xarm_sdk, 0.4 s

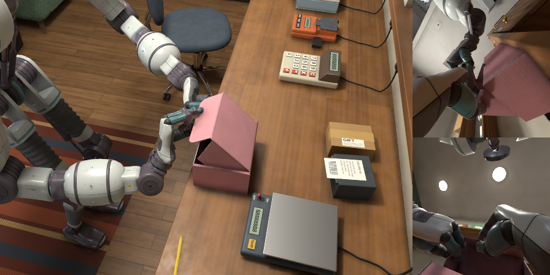R 581 -1 936, 71 66 25, -32 -1 95, 0, tips 21 47 152, 25 67 155, 9 56 79. L 626 77 911, 95 -19 26, 23 97 -11, 0, tips 20 -47 153, 25 -65 154, 9 -56 79. Base. Camera 835 -764 1743, -19 63 -75, 96 29 0
right.set_servo_cartesian([580.7, -1.3, 936.0, 75.5, 11.8, 129.7])
right.set_gripper_position(0)
right.move_thumb(21.4, 47.3, 152.3)
right.move_index(25.1, 66.8, 154.7)
right.move_middle(8.7, 55.8, 78.9)
left.set_servo_cartesian([625.8, 76.8, 910.7, -23.6, 73.6, -36.1])
left.set_gripper_position(0)
left.move_thumb(20.1, -46.7, 153.3)
left.move_index(25.1, -65.2, 154.0)
left.move_middle(8.8, -55.9, 78.7)
base.move(0.0, 0.0, 0.0)

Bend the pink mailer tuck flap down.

right.set_servo_cartesian([578.4, 0.1, 936.6, 76.7, 11.0, 130.0])
right.move_thumb(23.4, 52.3, 151.3)
right.move_index(26.4, 55.2, 150.2)
right.move_middle(8.7, 55.9, 78.9)
left.set_servo_cartesian([624.2, 75.2, 912.6, -24.8, 73.8, -37.5])
left.move_thumb(22.1, -58.0, 149.9)
left.move_index(26.1, -56.9, 150.8)
left.move_middle(9.1, -56.1, 79.6)
base.move(0.0, 0.2, 0.0)
